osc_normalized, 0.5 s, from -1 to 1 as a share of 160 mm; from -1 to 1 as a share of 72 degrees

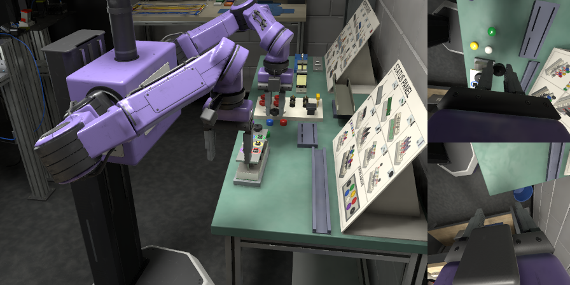R 420 -259 182, 0 0 -100, 100 6 0, 70. L 446 112 119, 0 0 -100, 100 8 0, 27. Camera 662 -1039 672, -29 82 -49, 95 31 -4

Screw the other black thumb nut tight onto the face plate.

[0.000, 0.000, 0.000, 0.000, 0.000, 0.000, -0.48, -0.068, -0.507, 0.054, 0.001, -0.002, 0.480, 0.69]
